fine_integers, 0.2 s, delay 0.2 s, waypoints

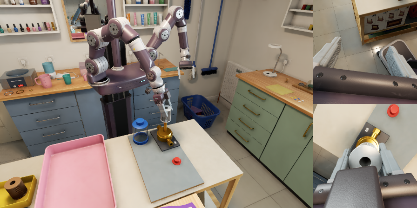R 483 10 1100, 35 17 -92, 44 -90 1, 58. L 237 414 1110, 54 -35 -77, -64 -76 -10, 94. Base. Camera 1068 -531 1654, -66 53 -54, 61 79 1
48325,1034,110047,-29218,-6725,-5981,5828,23699,41437,110951,26375,-10145,10024,9400,0,0,0

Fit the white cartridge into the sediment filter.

48237,988,105682,-29218,-6725,-5991,5599,23700,41357,110978,26380,-10155,10035,9400,-6,1,2
